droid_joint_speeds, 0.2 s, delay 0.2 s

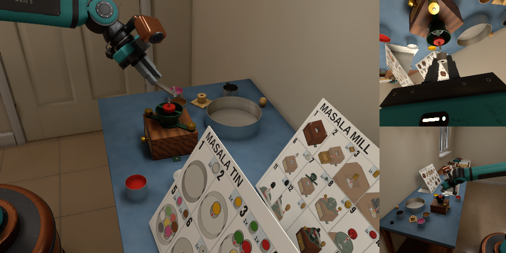R joints 2 -8 112 -38 48 62, 673 -129 224, 49 -48 -73, 71 70 1, 22. Camera 364 -1056 747, 34 74 -58, 91 -41 1

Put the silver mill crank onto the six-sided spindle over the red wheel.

[0.03, 0.14, -0.05, -0.08, 0.14, 0.31, 1.00]
